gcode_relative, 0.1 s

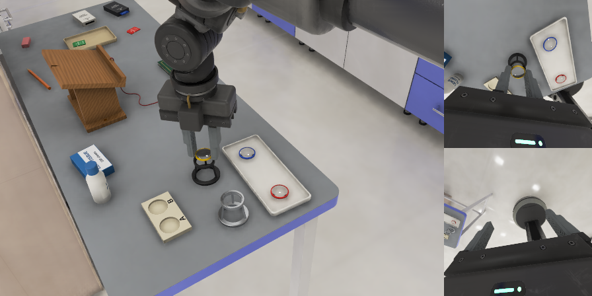R 482 87 335, 0 0 -100, 0 -100 0, 110. L 414 705 63, 0 0 -100, 0 -100 0, 29. Camera -99 509 567, 70 22 -68, 25 -97 -6

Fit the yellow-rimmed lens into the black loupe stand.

T2 G91 G1 X0.7 Y0.2 Z-0.8 A0.0 B0.0 C0.0 S26.0
